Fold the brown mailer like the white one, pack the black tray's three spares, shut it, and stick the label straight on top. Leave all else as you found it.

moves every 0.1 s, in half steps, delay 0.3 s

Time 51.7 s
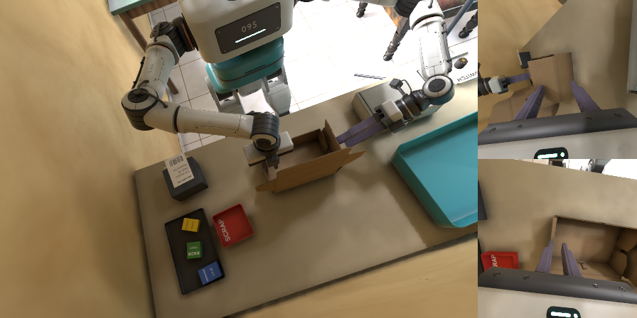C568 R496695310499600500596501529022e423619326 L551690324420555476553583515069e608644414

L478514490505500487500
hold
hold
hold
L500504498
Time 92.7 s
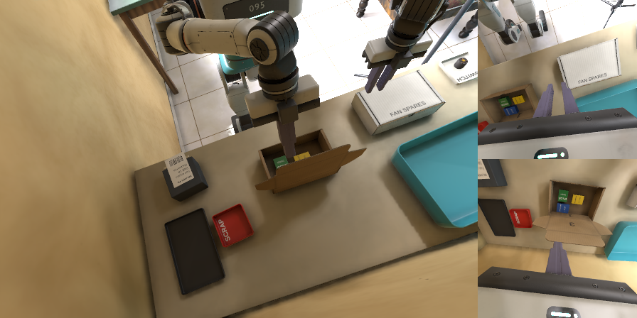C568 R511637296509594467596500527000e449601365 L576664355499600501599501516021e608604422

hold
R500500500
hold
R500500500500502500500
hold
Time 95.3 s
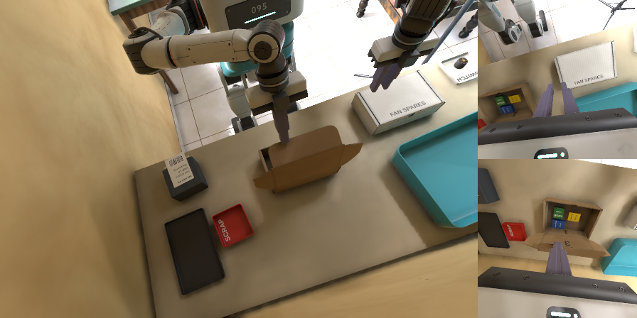C568 R507656314510594467596500528000e429605355 L578664355499600501598500518021e609604423

R502508490
R500466502 L500500498500502500514
R502430492 L498496487498518500500
R502418478500506500536 L499492473494534499500
R489442475507530493500e516474513 L498488459492550498500
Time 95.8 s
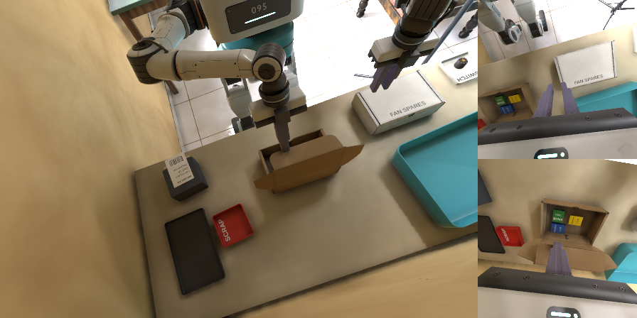C568 R508665313510594467596500528000e428609353 L578664355499600501598500518021e609604423

R471474480515554485500e501486506 L497486451490562498500
R461488480518564481500 L496486446488566498500
R461490480518566483500 L496486446488566498500
R463490481518568483500 L498484449488566498500e486502477
R463494479520568483500 L498484449488566498500e484502477
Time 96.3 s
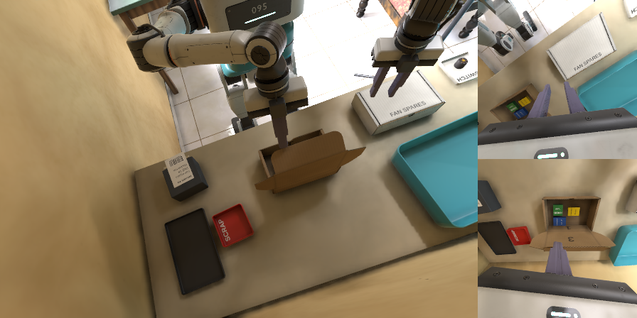C568 R505650309508595471600493507008e432603356 L577662347500600495598500482035e607605418

R457500469520566481500 L496484448488566498500e485506475
R455508459518566481500 L496486446488568498500e483508472
R453514448518566483500 L493490450488568498500e481510470
R453518446518564483500 L487496451490562498500e478512469
R459526449517562485500 L472508444492544498500e463510458
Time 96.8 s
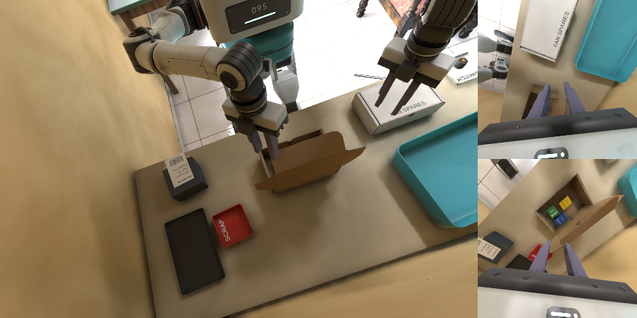C568 R494648302510598483581482444036e429604356 L576657332495599486569493427035e603606411

R468538455515554487500 L455520438496522499500
R489548473508532491500 L449528447498508500500
R503550493 L457526461
R508534502 L474516477
R504516501 L488508488
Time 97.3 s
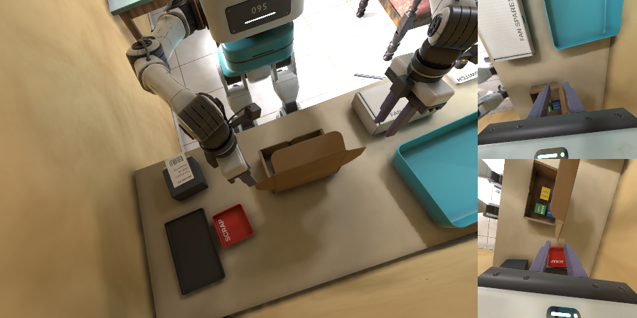C568 R482654289518598492532486406036e428610353 L570658317489598483528487405035e593609400

R502508500 L494504497
hold
hold
hold
R501512504 L498514502
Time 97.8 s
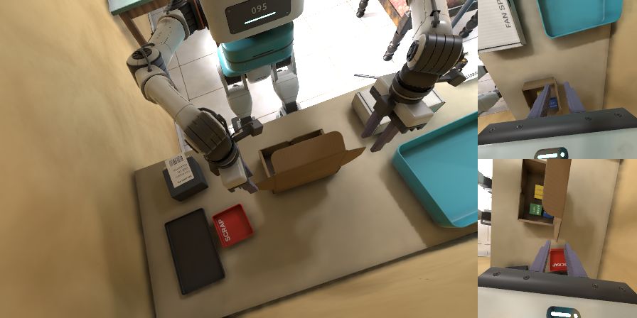C568 R483662288519598491527486405036e426614352 L563662311489598483528487405035e587612394

R503528507 L495528503
R504542509 L493540505
R506546509 L491546506
R504540509 L493542507e513510505
R503528507500500500464 L495530503500500500464
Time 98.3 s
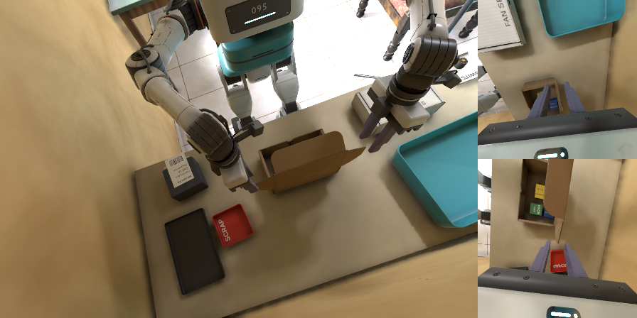C568 R483665289519598491528486405036e424615352 L563665312489598483528486405035e589613395

R501514504 L496514501
hold
hold
hold
hold
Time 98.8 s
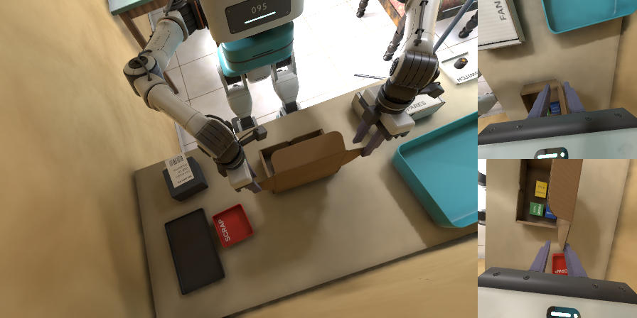C568 R484674291519598491528486405036e421618351 L561674313489598483528486405035e591616396

hold
hold
R500500500500502500500 L500500502500498500500
R499502506500516498500 L498500508500486502500
R497502514501530496500 L495502513497470504500
R497504524501546494500 L490502520497454506500
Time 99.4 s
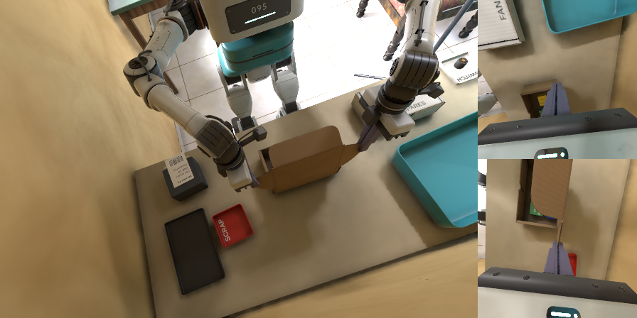C568 R484674291519598491528486405002e421619351 L561674313489598483528486405002e591616396

R498504530502560492500 L485504526497440507500e523482527
R503504535502566490500 L478504528496434509500e517476526
R507506536502568490500 L475504526496432509500e508476520
R512506535500570490500 L471506523494430509500
R516506534500570488500e492476511 L468506520494430511500
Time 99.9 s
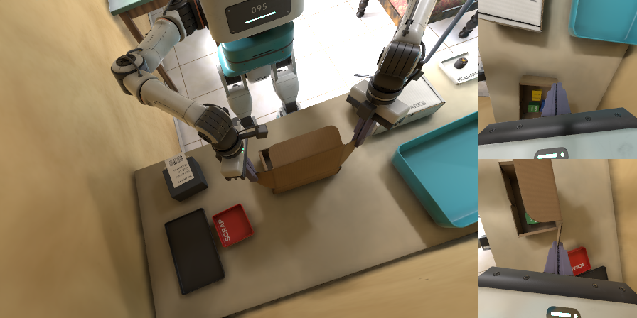C568 R484675296520597484487486402002e413617353 L558675318492597476563486424002e597613401

R518506532500568488500 L466506516492432511500
R523508529499568485500 L465506512492432511500
R526508525499566485500 L464508507491432513500e470476488
R526506521499564485500 L465506503489436512500
R525506517499558485500 L469506500490444510500
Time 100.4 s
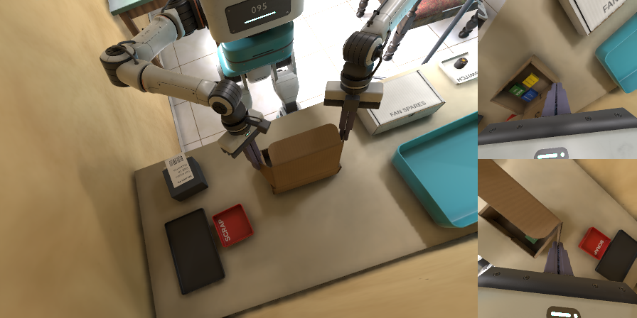C568 R488677305516594471429491431002e408612356 L550677324502594466597491480002e597607404

R522508514494548487500 L476508499488452508500
R511518514483532484500 L482516507477468504500
R502526519469518484500 L487526516464482495500
R494534521458508486500 L490534520457492490500e485484501
R492540519456502487500e497512495 L494538519456496487500
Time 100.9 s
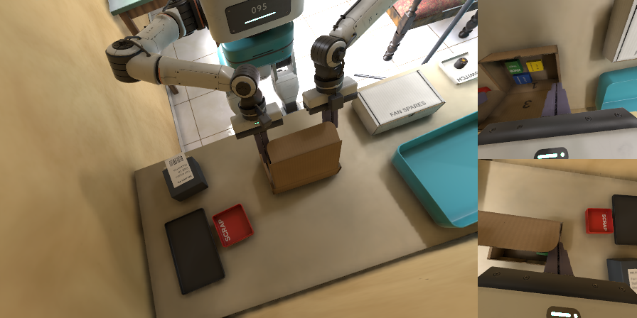C568 R494679310511590459403501477002e414609356 L542679324513590459595501533002e589602400

R495538515460502488500e511522488 L497536516460498488500
R498530510467502490511e518532483 L498530510467498492500
R499518504481502494500e512522488 L497516504481498494500
L498506500494500499500
R500500500500500500500
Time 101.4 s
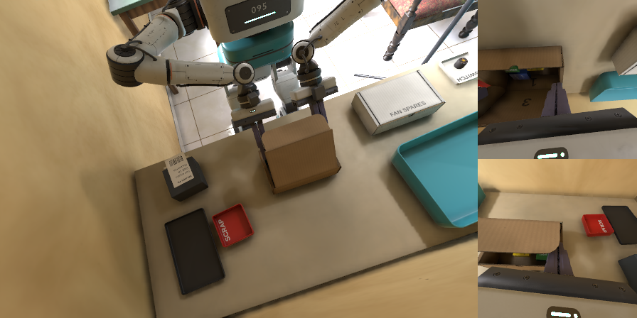C568 R493688316519566427402506480002e412611355 L540688329522566428593506535002e585601398

R502498502
R496496511499496504500
R490492522500492508500
R481486533506486513500
R472484537508480520500 L500500500
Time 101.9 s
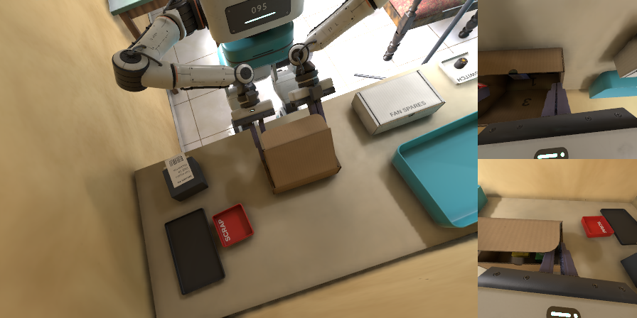C568 R493689317520561424402507479013e414614353 L540690329523562425593507535002e582603396

R452480517505462536500e432454544
R438472494500444551500
R450452486499438555500
R472434486498438555537
R500420488498436555500
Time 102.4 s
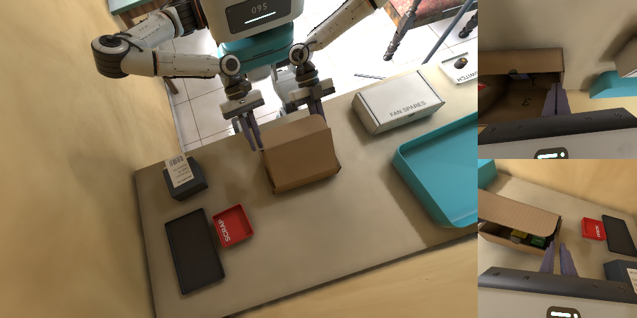C568 R484685323523569431412486456013e404607360 L540689329523562425594507535002e582603396

R526412493497436556500
R555426499497434556500e568442509
R579456503497432558500e598454489
R588486511498438553500e608472478
R584508518498452540500e602486479 L500500500500500500511
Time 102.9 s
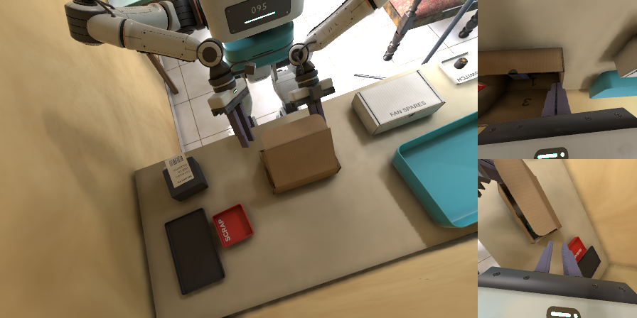C568 R483664320522580444469451419034e396592374 L540689329523562425593507535002e582603396

R564518519498472522500
R537522511498488508500
R515516505 L498498508500502498500
R504508501 L498494520501506496500
L497488534505512493500
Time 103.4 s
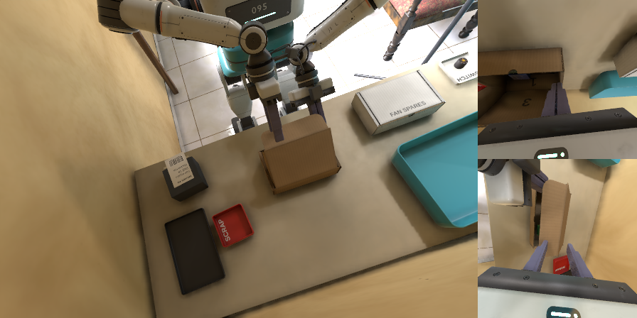C568 R503664323514586451524449418050e421585369 L540689330524562425594506535002e582603396

L497486544514516491500
L517490538525528489500
L548500524531548486500e584472592
L563508512532560484500e577468605
L547508499527556487500e540470577
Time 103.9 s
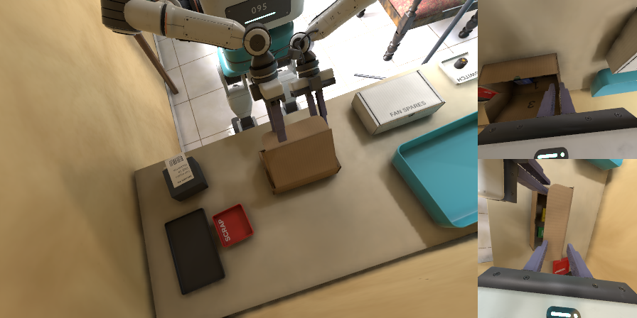C568 R504665324515586451524448418050e424586369 L539687338520566428597498524013e584599399

L528502483523548488500
L519500477521542488500
R500502500 L519500475521542488540e514514501
L512502472521544488540e531550486
L502506468523548488540e527568467
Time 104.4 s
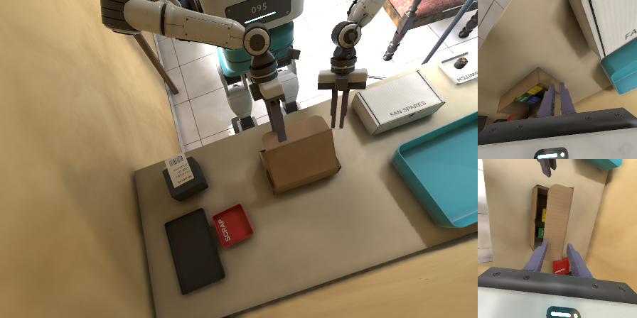C568 R504665324515586451524448418050e423586369 L552688338497582443596485474013e599592420

L497504465525550487540e514570452
L492504466527556485540e494574436
L486510467534570482540e460564415
L481514472534574482534
L478516479527562485500
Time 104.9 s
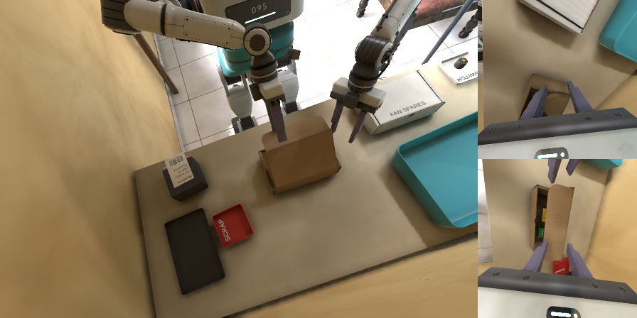C568 R504665324515586450524448418050e424586369 L553688329487593466573486433059e603604413

L482518486516540489500
L489520492
L496522497500504498500
L500524498
L502526498
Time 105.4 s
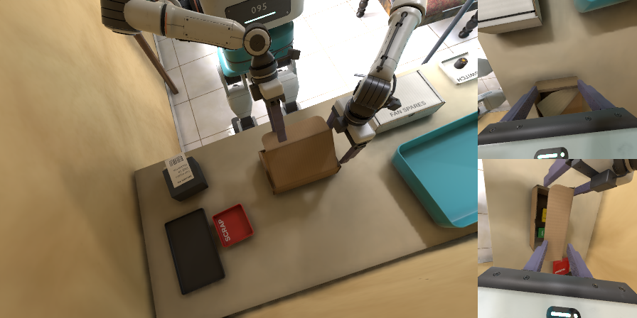C568 R504665324515586451524448418050e424586369 L548693323489599498528501404103e588617393

L502532500
L502538500
hold
hold
hold
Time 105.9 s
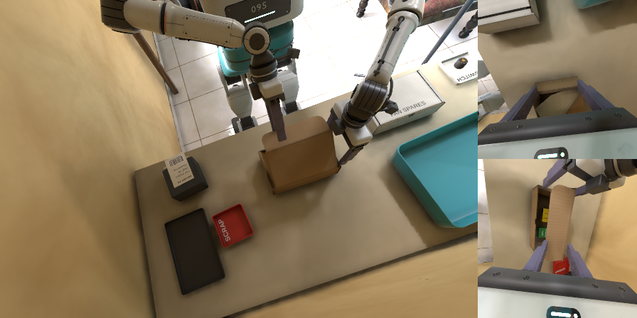C568 R504665324515586450524448418050e424585368 L547695323489599497527500404103e587619392

hold
R501502494
R502504490
hold
R502504492
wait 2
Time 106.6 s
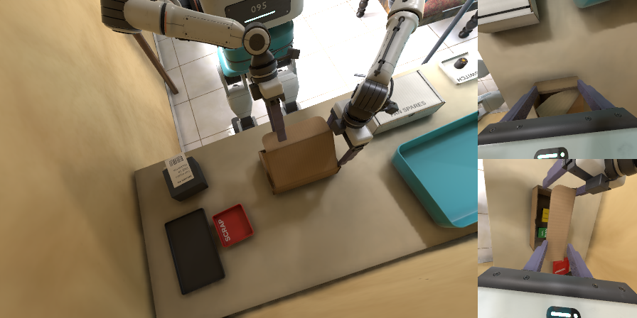C568 R504665324515586450524448418050e424586368 L547695323488599496527500404103e588619392

R502522488 L504538499
R505540485
R505548483 L505538497
R505546485
R503546484
R503556482
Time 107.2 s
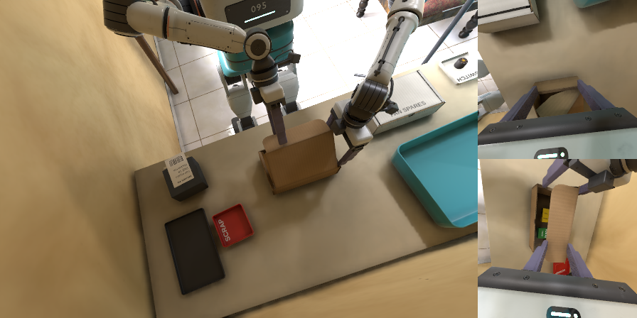C568 R505669322515586450524448418050e425587367 L547695323488599496527500404103e588619392

R506560481 L502538500503502496500
R508560481e521520484
R507554483e521518488
R514548491
R517540497
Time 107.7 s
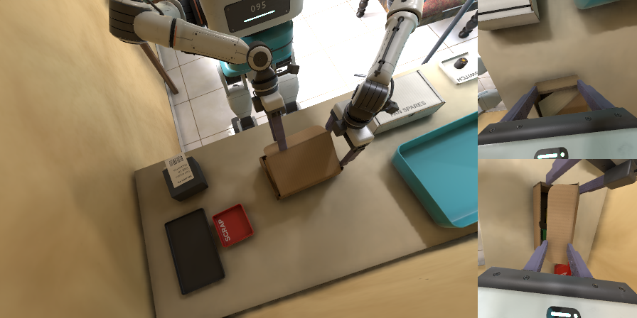C568 R505677321515584449524446419049e427590364 L548695322488599495532499405103e587619391

R520538502504494499509
R517534509506494499500
R509528514510496502500
R506526513520496504500
R504526513531496508500
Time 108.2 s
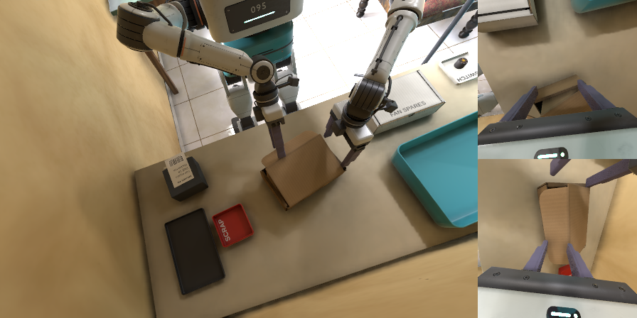C568 R504686320513585449522447418049e430593362 L549696321492599492531495405104e588619392

R500524510535498509500
R500522508535498509500
R503520507531498508500
R506522503526498505500
R504522501518498503500
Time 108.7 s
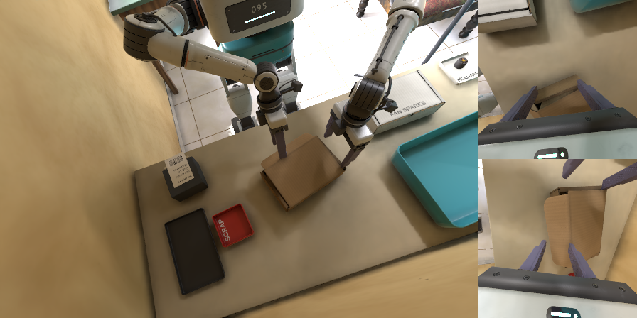C568 R504692324509594466526465410058e431599359 L549696322491599492530495405103e588618393

R504522501512498502500
R502524500
R502526498
hold
R502520500
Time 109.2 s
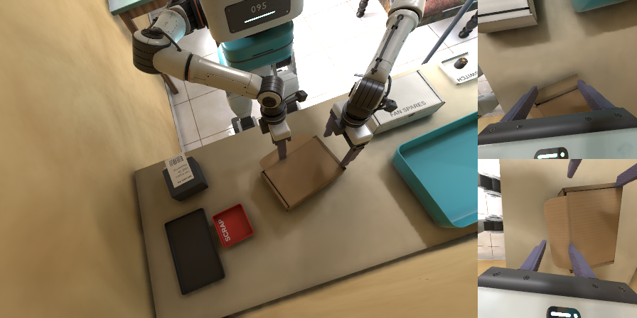C568 R504695325505599484527484405058e433605355 L548696322491599492529495405104e588618393

R502504500
R502486500
R502474498
R502472498e503484507
R501484496502500500500
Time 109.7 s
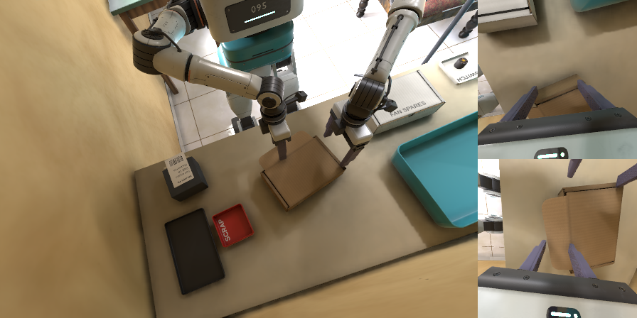C568 R504695325505599484527484405059e432605355 L548696322491599492529495405103e588618393

hold
hold
hold
hold
hold
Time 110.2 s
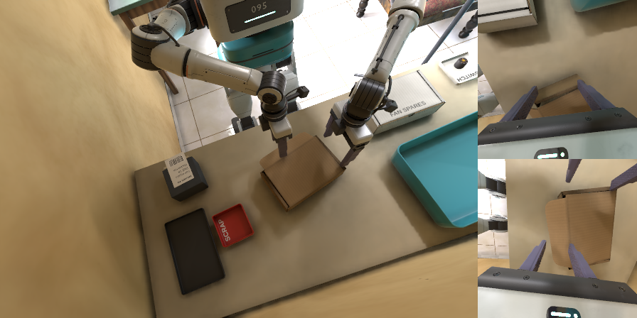C568 R504690325504599486528486405058e433603356 L548696322491599492529495405103e589618393

R500504498
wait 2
R499504496
hold
R499500494 L495528507
R496484487 L495508507e485502491
R489470475500496500500 L495484505512498502500
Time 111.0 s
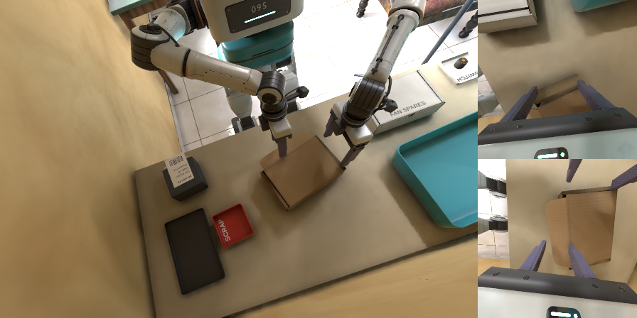C568 R504690325504599486528486405058e432603356 L548696322491599492529495405103e589618393

R483476450500488500500 L493476497510472502500
R480488425498482500500 L495480485504448503500
R478500412498480500500 L496498487502462502500
R479502410496480499500 L497510493502486500500
R480502413496480499500 L498520500
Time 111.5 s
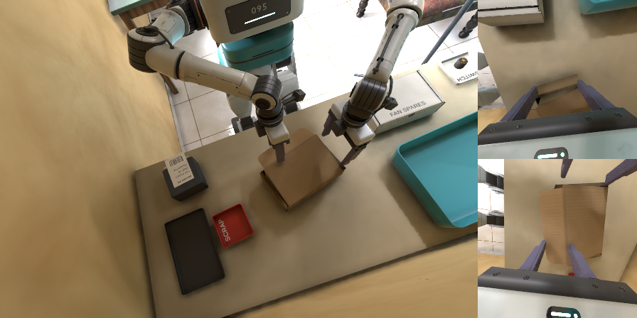C568 R501685317505599487533486407058e430603356 L547692321491599495543499410103e586617392

R482506417496480499500 L500526500e498504498
R489532431496484499500 L502526500
R496558448498492500500 L500522500
R499560471498496500500 L502522502
R500544490498500500500 L502522502504502501500
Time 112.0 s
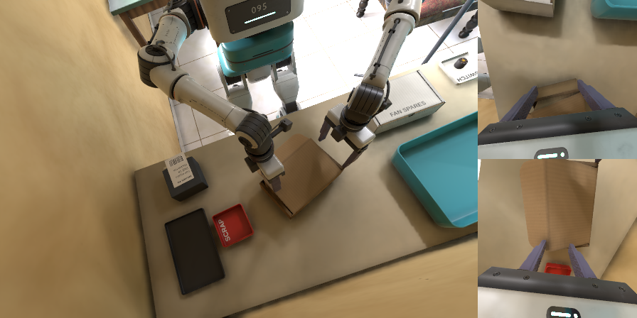C568 R495686294509599486550483415058e432612352 L547696320491599494553500415103e584617391

R491524513498508500500 L502520502506510501500
R482522529500518502500e468478506 L502520500506518501500
R477512544500524500500 L500520500506526501500
R474512562502528500500 L498520502508530502500
R473512566502530500500 L495520503508532500500
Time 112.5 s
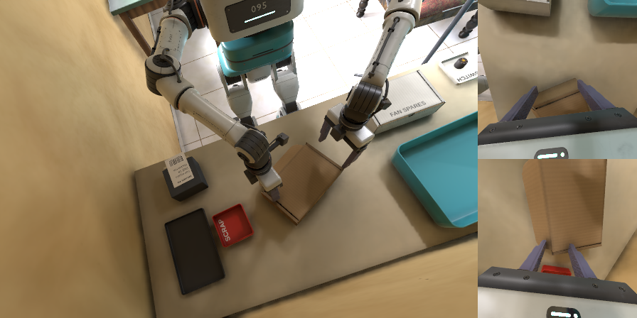C568 R494695291509598485549482414059e433619350 L547696319491599492550497413103e585617391

R477510567504530503500 L495520503508532500500
R484510562504526503500 L499518506508528500500
R490510551504522501500 L499520506508522502500
R492510531506512501500
R495504515 L498520508508506500500
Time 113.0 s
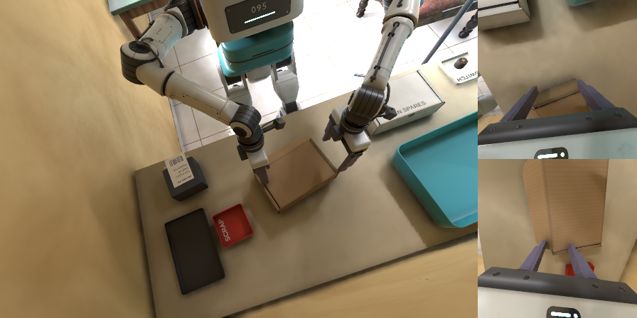C568 R488696306505598481525481405059e422610354 L547696318490599494525496403104e584620390

R491478513502494498500
R482452517495482495500e453472523
R473450525484466487500
R464472536479454482500
R467486534481454484500
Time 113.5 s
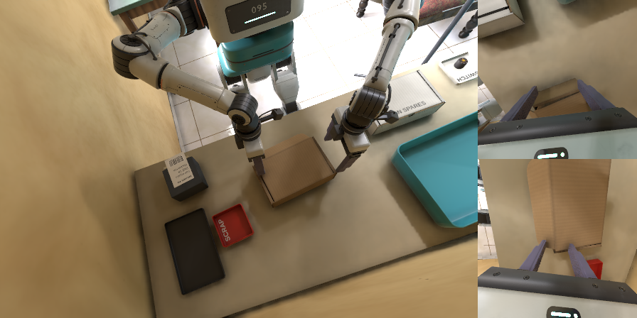C568 R486692313506598481521480404058e418606356 L547696318490599494518496402103e584621390

R477490526484464487500
R487494516491478492500
R491498506496490497500
R498500502500496500500
hold
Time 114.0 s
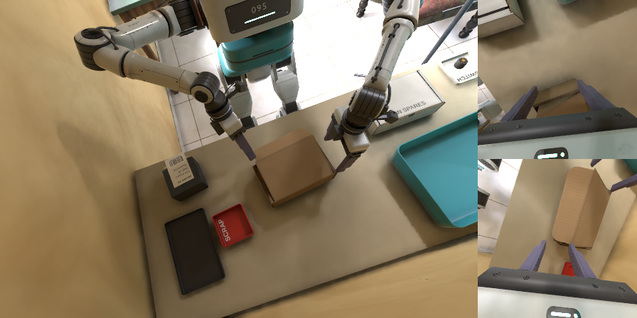C568 R478685321528591470549459423058e392606366 L547696318490599494518496402104e584621390

hold
L498518508
hold
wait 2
R500500500
hold
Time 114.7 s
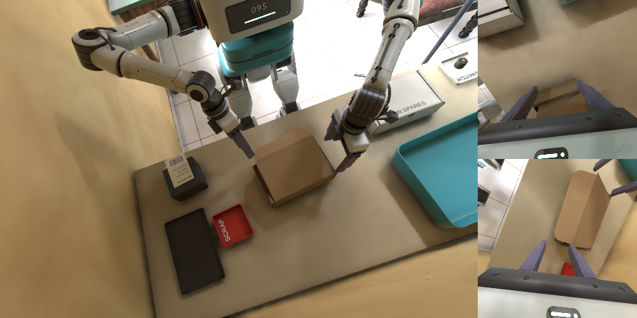C568 R477685322530591470551459425058e389607368 L547696318490599494518496402104e584621390

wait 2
R510504522511502494492 L498494508e487490495
R521504549523504486500 L497472507508500500500
R529504571532506482500 L491470502507492497500
R536506585539508479500e492516498 L488484500505482495500
R552516579536506481500e509512487 L488498498503478493500
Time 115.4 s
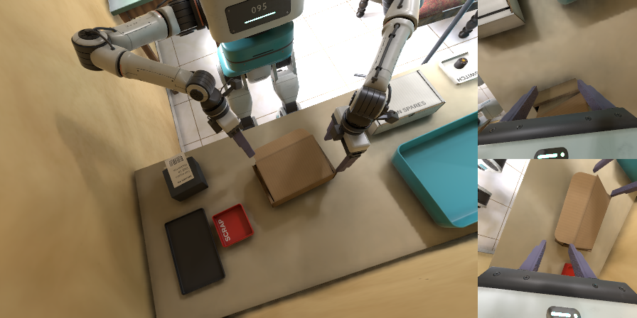C568 R478685324531591473550460423058e388608368 L547696318490599496518498402103e584620389

R565526566527504487500 L488502498503478493500
R576536548514502492500 L488502498501480494500
R581542532 L492504498501486496500
R573538522 L496502499500492498500
R556528515e561492477 L498502500500496498500
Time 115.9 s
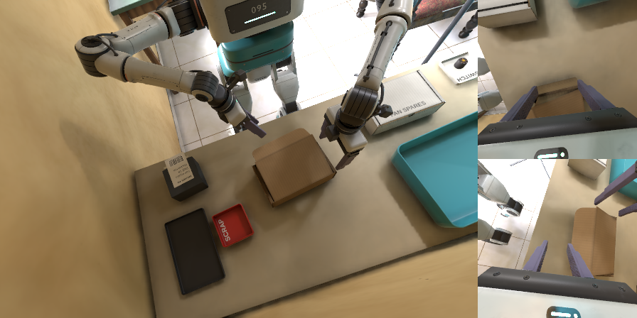C568 R491688344545589498540478411050e390611365 L544692318495600499533500405103e578617387

R533516508 L498500500
R516508503
R506504501
hold
hold
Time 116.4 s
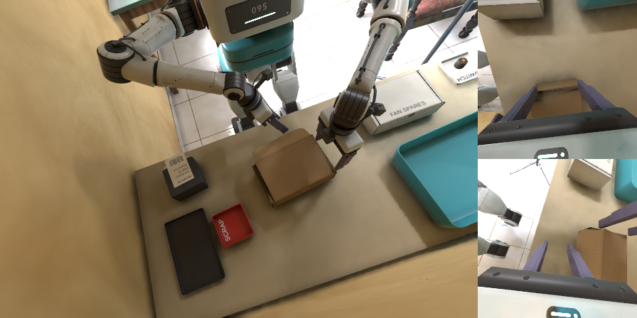C568 R508697350546589499539479410050e407610357 L542692318498600499540500408103e576617387

hold
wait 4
R499498496 L496510501500498500500
R502498490500498500500 L492518500
R505498485 L494524501500498500500
R507496483 L498526502
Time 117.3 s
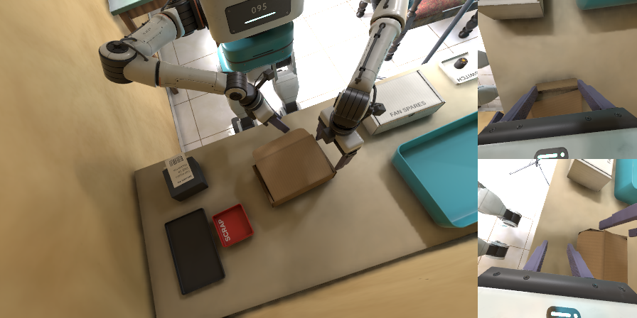C568 R508697350546589499539479410050e408610357 L542692318498600499540500408103e576617387

R507494485 L500532502
R507494487 L500540502
R507490485 L502542502
R508484479
R511482474
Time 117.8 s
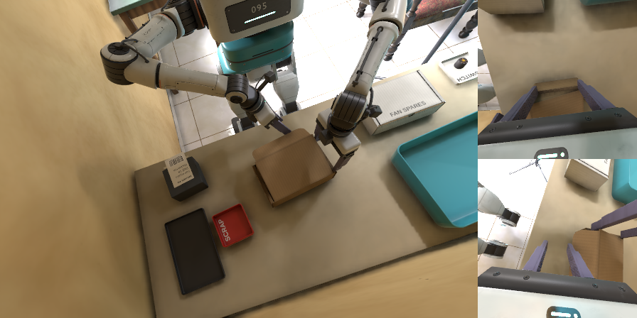C568 R509696346546589500540479411050e408611356 L541695318497600498541500409103e576618386

R514482470
R515486464
R518490461
R518496459
R518500459
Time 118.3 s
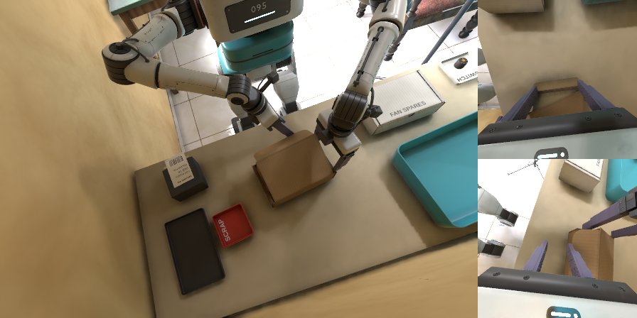C568 R512691342546589500540479411050e410611356 L541695318496600498541500409103e576619386

R518502461
R516502462
R514504468e517504495
R508506479e511500498
R497502504e495494503
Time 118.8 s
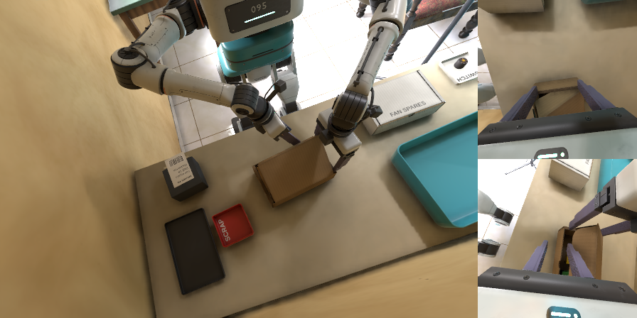C568 R516690332546589500540479411050e415614353 L541695318496600498541500409103e576619386

R487496526e480486508
R482486539e473480513
R479476545502500500500e470476517
R479468545e469472521
R483460535500500500500
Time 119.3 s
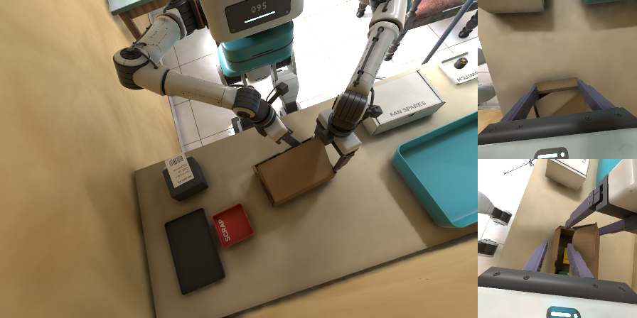C568 R516689332546589499540479411050e415613354 L541695318496600498541500409103e576619386

R494440511489500496500
R507422483476500489500
R521434453472498486500
R531458433474498487500
R532480429478500490500e515494497
